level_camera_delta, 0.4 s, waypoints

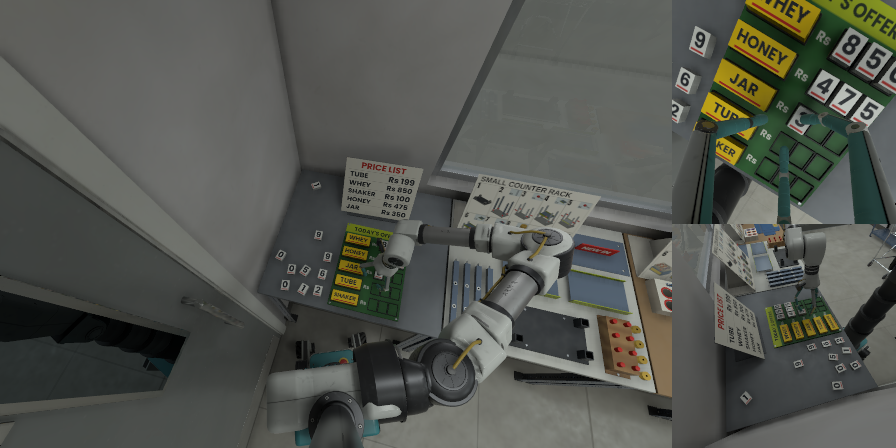R 143 1108 339, -14 99 3, 96 14 -23, 56, tips 0 -35 200, 30 18 200, -29 17 199. Base. Camera 1154, 0 89 46, 100 0 0

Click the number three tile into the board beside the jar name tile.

R498529495499500494499i500500500m500500500 B500500500
